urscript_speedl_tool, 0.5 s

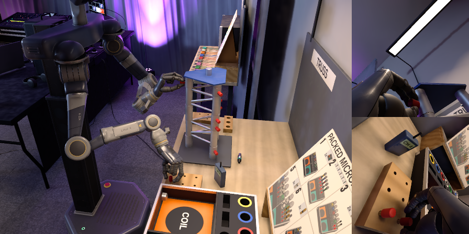R -33 798 905, -16 93 -33, 90 0 -43, 26, tips 14 26 124, 24 68 125, 6 68 125, -10 41 66, -21 39 59. L 17 502 1208, 99 -8 -8, 8 100 -2, 6, tips 14 -36 124, 24 -59 126, 6 -55 125, -10 -43 56, -22 -41 51. Base. Camera 861, -1 49 87, 100 2 0

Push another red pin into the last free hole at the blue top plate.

speedl(in_tool([0.002, -0.003, -0.002, 0.01, -0.01, 0.02]), a=5) # right
rq_move(207) # right
set_thumb([0.002, 0.008, 0.000]) # right
set_index([0.000, -0.010, 0.000]) # right
set_middle([0.000, -0.008, 0.000]) # right
set_ring([0.000, 0.000, 0.000]) # right
set_little([0.000, 0.000, 0.000]) # right
speedl(in_tool([0.001, 0.001, 0.005, 0.00, 0.00, 0.00]), a=5) # left
rq_move(255) # left
set_thumb([-0.002, 0.018, 0.008]) # left
set_index([0.003, -0.014, 0.006]) # left
set_middle([0.000, -0.005, 0.004]) # left
set_ring([0.000, 0.000, 0.000]) # left
set_little([0.000, 0.000, 0.000]) # left
set_base([0.000, 0.000, 0.000])
